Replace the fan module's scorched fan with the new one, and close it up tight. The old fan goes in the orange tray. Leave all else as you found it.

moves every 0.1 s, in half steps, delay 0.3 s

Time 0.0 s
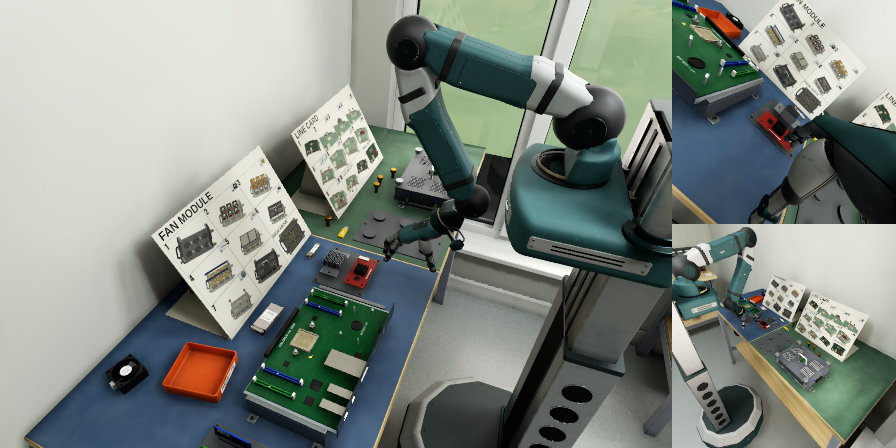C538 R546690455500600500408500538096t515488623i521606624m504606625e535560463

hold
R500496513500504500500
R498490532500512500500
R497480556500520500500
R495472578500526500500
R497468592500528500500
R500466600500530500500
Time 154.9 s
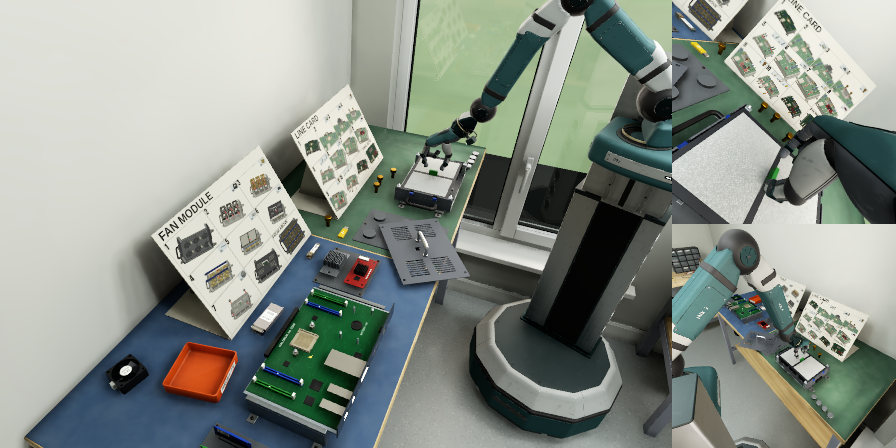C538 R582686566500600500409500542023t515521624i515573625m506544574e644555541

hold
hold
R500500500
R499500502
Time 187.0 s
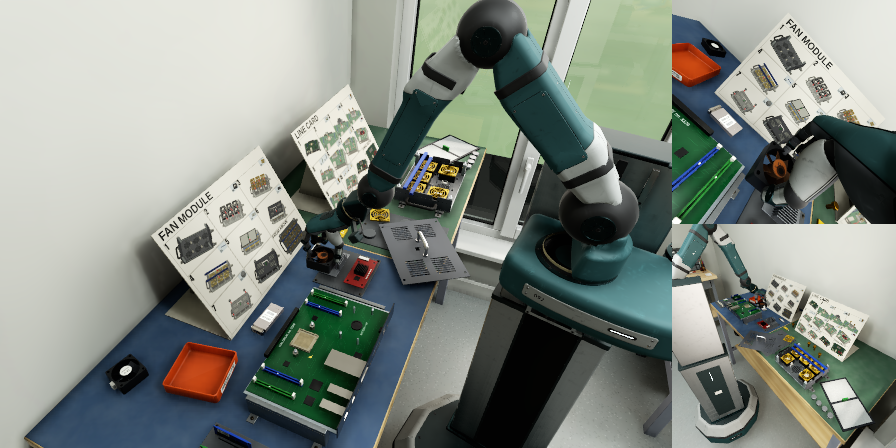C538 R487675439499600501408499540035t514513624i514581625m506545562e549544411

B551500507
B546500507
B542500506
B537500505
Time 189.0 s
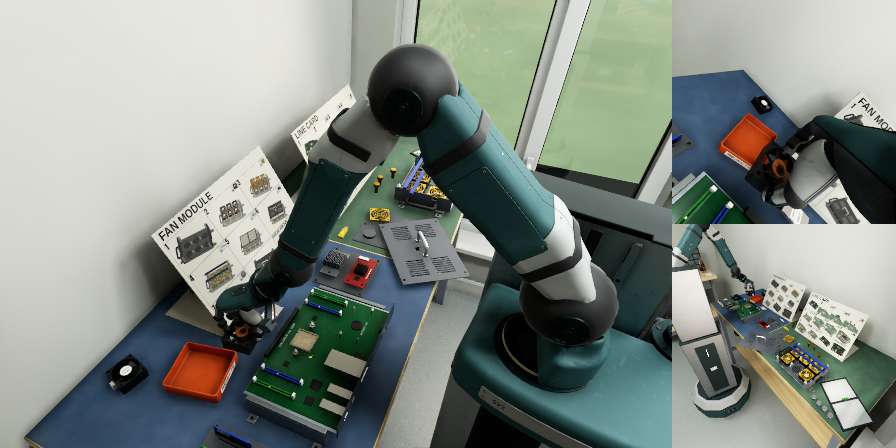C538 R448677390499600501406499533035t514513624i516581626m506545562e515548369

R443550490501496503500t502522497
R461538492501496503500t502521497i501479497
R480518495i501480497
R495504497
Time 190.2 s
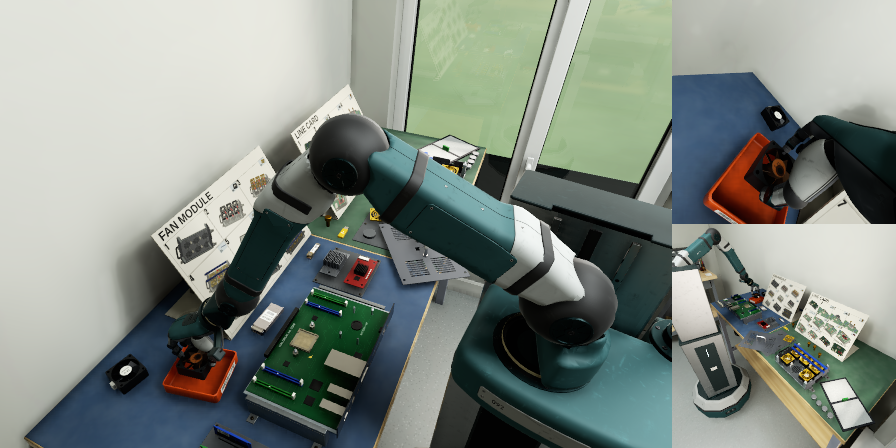C538 R427691387499600501404498527036t515512624i515581625m506545562e502565369

R500500500
hold
R500508500
R500526500
R500538500
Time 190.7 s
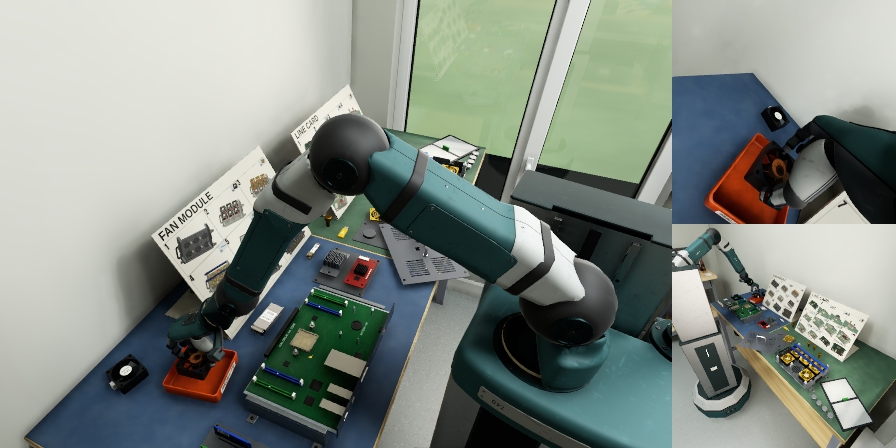C538 R427691387499600501404498527036t515512624i515581625m506545562e502565369

R500540500
R500532500
R500522500500500500500
R503512499
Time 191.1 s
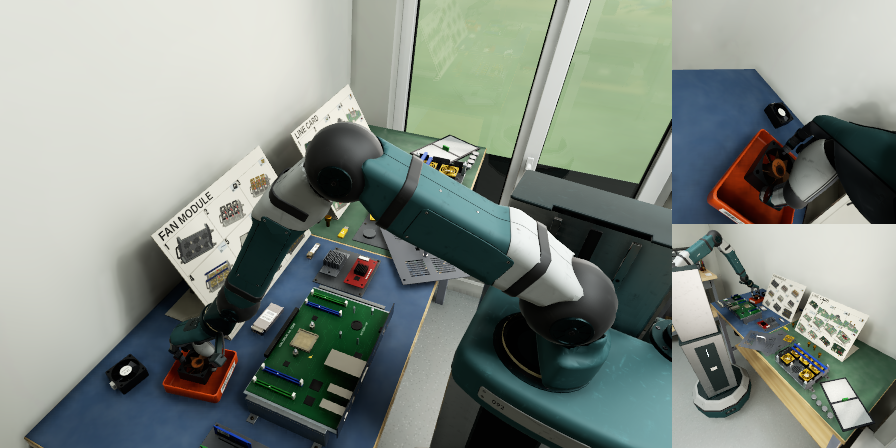C538 R427697387499600501404498527036t515512624i515581625m506545562e499570369

R500504500
hold
hold
R500500500
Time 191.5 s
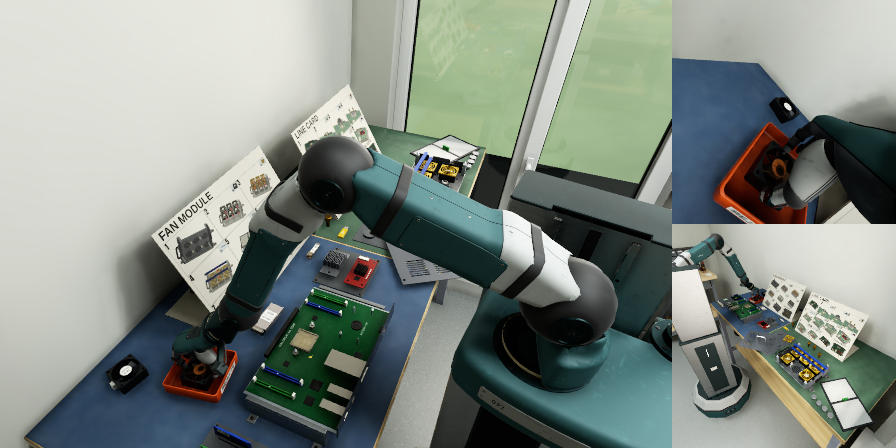C538 R427701387499600501404498527036t515512624i515581625m506545562e498573370

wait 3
Rt500517498i501484498
Rt500507500i500493500
Rt500499500i500501500
Rt500497500i500503500
Rt500496500i500504500
Rt500494500i500506500m500499504
Rt500496500m500498507
Ri500503500m500499508
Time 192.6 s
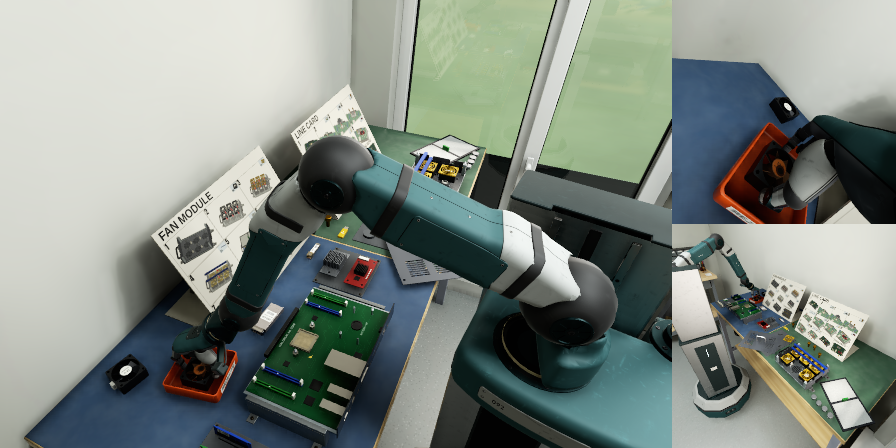C538 R427701387499600501404499527041t515509624i515584626m506545562e498573370

Rm500499507
R500486500m500500505
R501468498t500496500i500504500
R496446498502498501500
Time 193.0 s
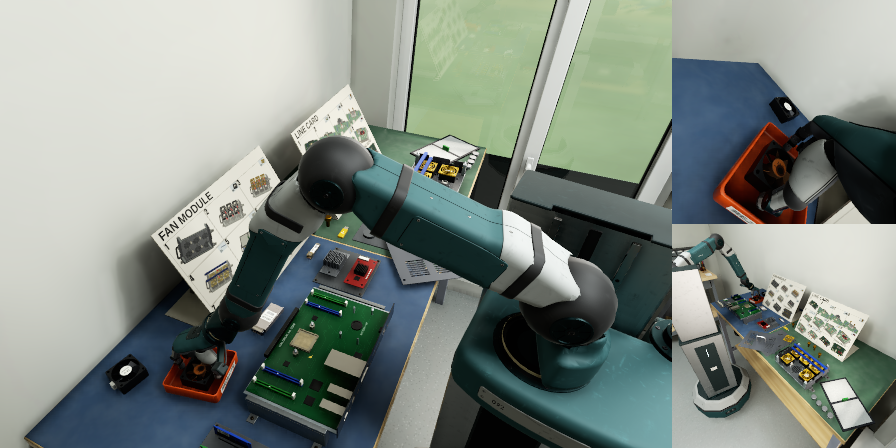C538 R427701387499600501404498527046t515505624i515589626m506544571e498573370

R487430498504494500500t500497500i500503500m500500501
R472444498510484498500
R455474496516476499500
R444494495520472501500
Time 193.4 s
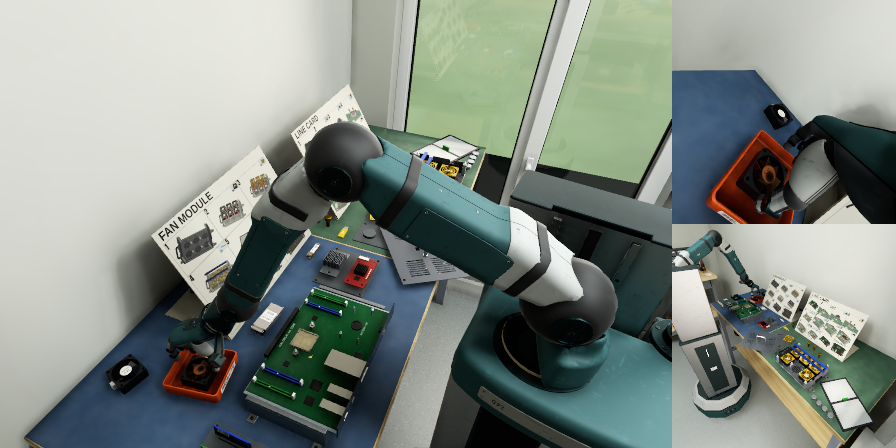C538 R425691387498600503403498525051t515501624i515592626m506543574e502565368

R444498497521470502500
R446500496521472502500
R444500495521472502500
R444502495523472502500
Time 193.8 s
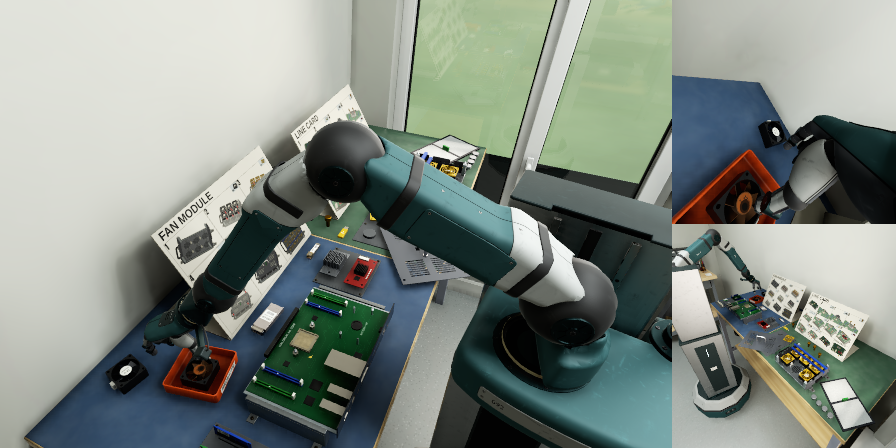C538 R414687387497599516400496505052t515501624i515592626m506543574e500568366

R444502495523472502500
R445500493523474502500
R447500494523474502500
R449514495522476504500
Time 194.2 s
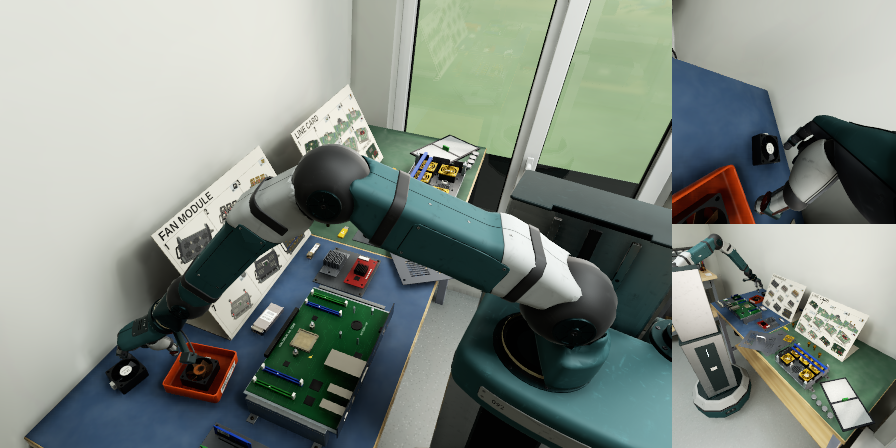C538 R402687386491594532402496482052t515501624i515592626m506543574e496575365

R451530496521478503500
R466540497514484503500
R486542497
R497528496502498501500
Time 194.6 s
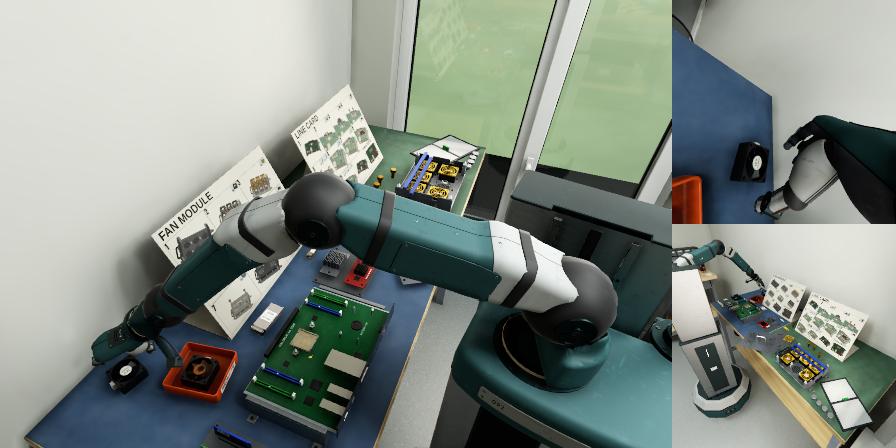C538 R390690386482588544407499464052t515501624i515592626m506543574e492586364

R501510498
hold
hold
R500512500
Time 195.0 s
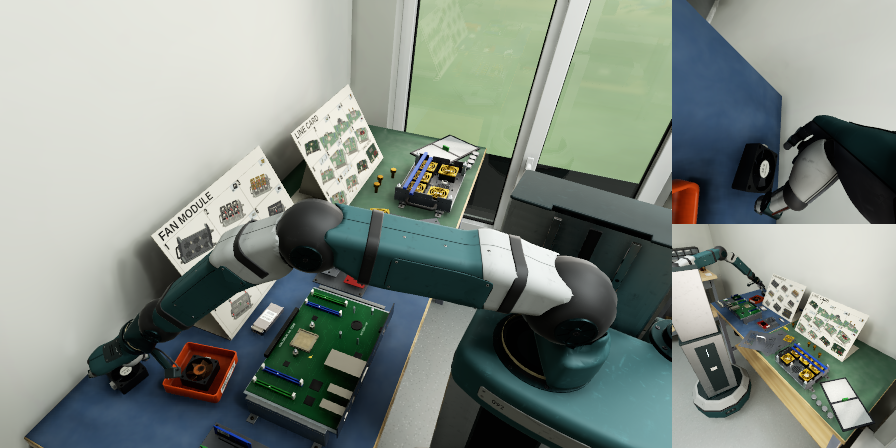C538 R388696386480586546408500461052t515501624i515592626m506543574e490592363

R498524499
R498528499
R501524498
R501512498
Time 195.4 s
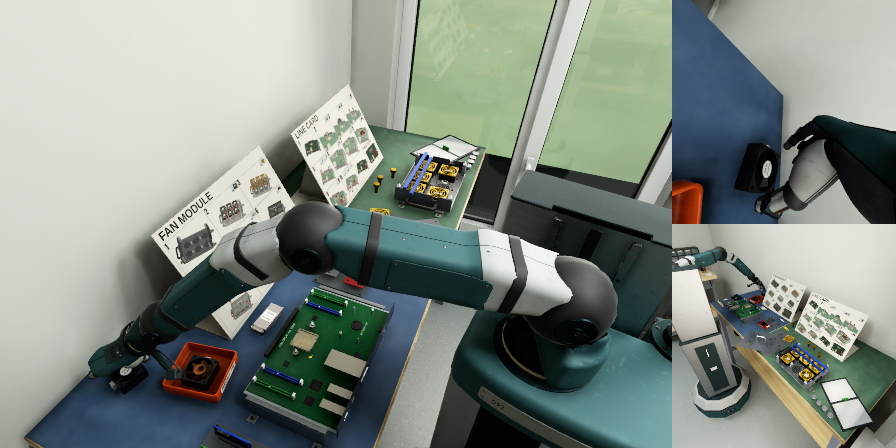C538 R388699386480586546408500461052t515501624i515592626m506543574e490595363

hold
R500500500
hold
hold
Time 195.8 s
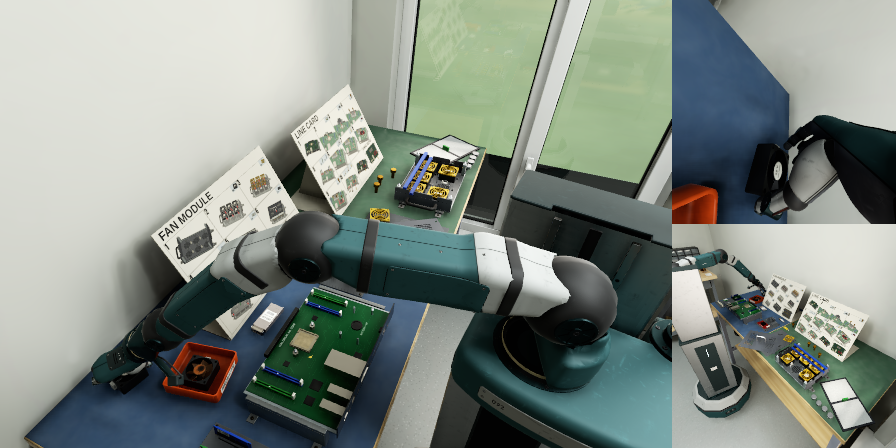C538 R388702386480586546408500461052t515501624i515592626m506543574e490597363

hold
Rt500506500i500496500
hold
Rt501500500
Rt500497500i500496500
Rt500497500i500496500
Ri500496500
Rt500504500i500499500
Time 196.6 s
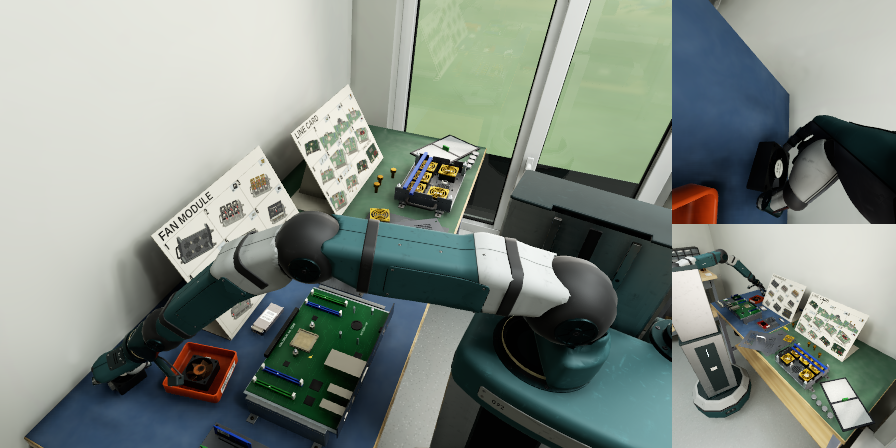C538 R388702386480586546408500461048t515503624i515588626m506543574e490597363

Rt500509500i500495500m500500498
Rt501513500i501491500m500500497
Rm500500497
R500500500496502498500t500511500i501488499m500500497
